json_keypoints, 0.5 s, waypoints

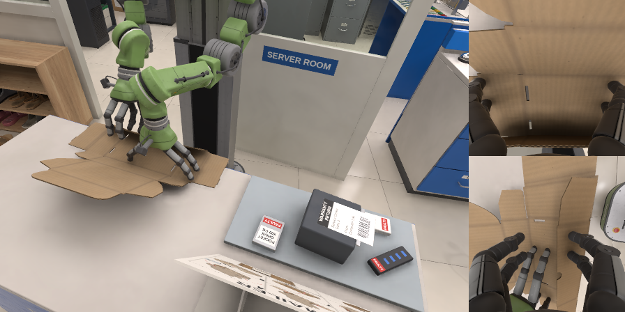R 445 -23 58, 41 1 -91, -91 0 -41, 69, tips 18 -43 147, 18 42 146, -18 43 146, -18 -43 147. L 486 118 0, 1 0 -100, 0 -100 0, 126, tips 19 96 131, 18 -96 132, -18 -97 132, -18 97 132. Base. Camera 954 467 573, -70 -21 -68, -33 94 6
{"right": {"points": [395.2, -24.4, 167.0, 485.3, -23.5, 76.2, 404.3, -23.5, 39.4], "thumb": [18.4, -42.8, 146.6], "index": [18.4, 42.1, 146.0], "middle": [-18.4, 43.4, 146.3], "ring": [-18.4, -42.7, 146.7]}, "left": {"points": [484.3, 117.3, 120.0, 485.8, 44.8, -0.4, 485.7, 190.9, 0.3], "thumb": [18.8, 96.0, 131.4], "index": [18.4, -96.4, 132.3], "middle": [-18.4, -96.6, 132.2], "ring": [-18.4, 96.8, 132.0]}, "base": [0.0, 0.0, 0.000]}

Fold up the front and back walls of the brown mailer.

{"right": {"points": [361.2, -46.5, 176.9, 441.1, -46.4, 77.5, 359.0, -46.5, 49.3], "thumb": [18.4, -43.7, 146.7], "index": [18.4, 40.5, 146.3], "middle": [-18.4, 37.3, 146.4], "ring": [-18.4, -43.2, 146.6]}, "left": {"points": [483.0, 116.0, 110.1, 482.8, 45.8, -11.6, 484.1, 191.8, -8.2], "thumb": [18.5, 94.6, 132.4], "index": [18.4, -96.6, 132.8], "middle": [-18.4, -94.8, 133.0], "ring": [-18.4, 94.0, 133.6]}, "base": [-0.1, 0.0, 0.000]}
